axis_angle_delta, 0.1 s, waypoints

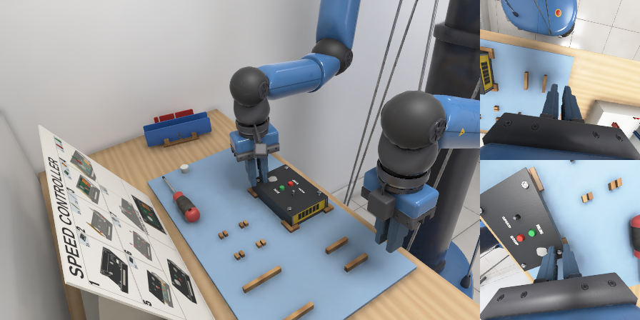R 446 -100 58, 0 -1 -100, 97 -23 0, 15. L 391 213 95, 0 0 -100, 1 100 0, 12. Camera 774 460 566, -37 -73 -57, -85 52 -10

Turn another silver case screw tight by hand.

right position: 0.0 0.0 0.0; rotation: 0.00 0.00 1.00 27.0
left position: 0.0 -0.1 -0.1; rotation: -0.30 0.25 -0.92 0.6
